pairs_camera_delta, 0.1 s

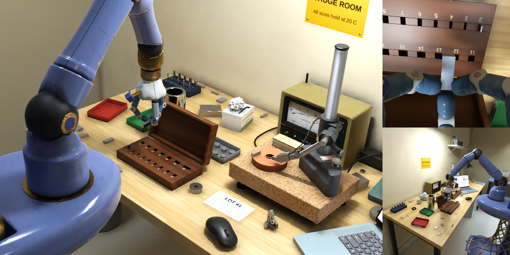R -123 -17 1710, -3 88 48, -35 -46 81, 8, tips 0 -14 133, 11 8 133, -7 4 130. Base. Camera 942, 3 -87 -48

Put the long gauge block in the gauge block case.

position x=+0 y=+0 z=+0 grip=-8 thumb thumb_x=+0 thumb_y=+4 thumb_z=-2 index index_x=-3 index_y=-6 index_z=-3 middle middle_x=+0 middle_y=+1 middle_z=+0 | base forward=+0 left=+14 turn_left=+0.0
